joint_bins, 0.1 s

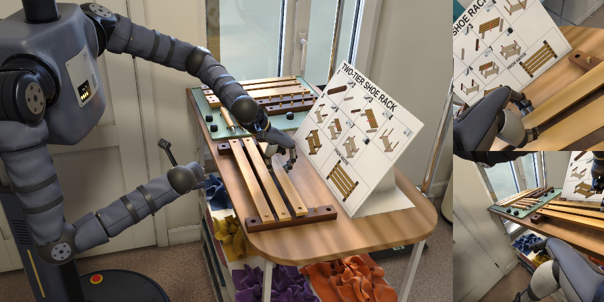R joints 6 12 -37 105 59 -69 6, 311 87 10, -57 47 -68, 66 75 -4, 96, tips 15 -12 123, 21 106 124, 4 106 125, -13 107 122, -28 104 102. L joints 60 27 -78 90 27 -83 83, 604 120 46, -1 0 -100, -94 -33 1, 28, tips 15 -22 125, 24 -65 126, 6 -66 126, -10 -43 55, -22 -42 51. Torso joints 767. Base. Camera 587 -968 806, -10 83 -55, 99 12 -1

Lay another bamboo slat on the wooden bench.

128 128 128 128 128 128 128 255 128 128 128 128 128 128 128 128 128 128 128 128 128 128 128 128 128 128 128 128 128 128 80 128 130 128 128 127 128 128 127 128 128 128 128 128 128 128 128 128 128 128
